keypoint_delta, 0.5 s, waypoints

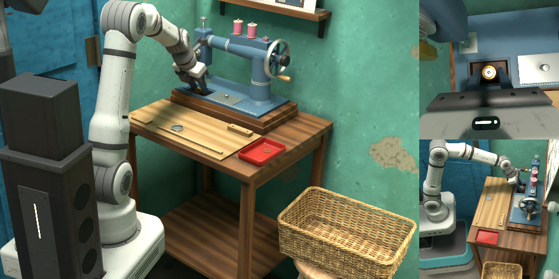R -27 730 1777, 31 87 39, 77 1 -64, 39. Base. Camera 793, 0 46 89, 100 -1 0

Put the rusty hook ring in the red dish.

R528474436509500494495499506 B500500500
